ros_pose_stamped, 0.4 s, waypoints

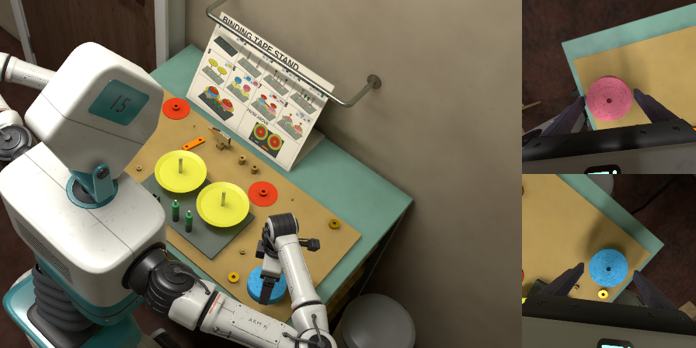R 341 -297 66, 0 0 -100, -87 -50 0, 117. L 312 323 34, 0 0 -100, 100 -9 0, 116. Base. Camera -330 -642 1574, 49 31 -82, 65 -75 11
right_pose: {position: {x: 0.3414, y: -0.2970, z: 0.0664}, orientation: {x: 0.866, y: -0.500, z: -0.001, w: 0.001}}
right_gripper: {position: 0.1168}
left_pose: {position: {x: 0.3119, y: 0.3231, z: 0.0339}, orientation: {x: 0.737, y: 0.676, z: 0.000, w: 0.000}}
left_gripper: {position: 0.1161}
base: {forward: 0.0000, left: 0.0000, turn_left: 0.000}

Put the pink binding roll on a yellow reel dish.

right_pose: {position: {x: 0.3415, y: -0.2969, z: 0.0664}, orientation: {x: 0.866, y: -0.500, z: -0.001, w: 0.001}}
left_pose: {position: {x: 0.3119, y: 0.3232, z: 0.0378}, orientation: {x: 0.737, y: 0.676, z: 0.001, w: 0.001}}
left_gripper: {position: 0.0951}
base: {forward: 0.0000, left: -0.0001, turn_left: 0.000}
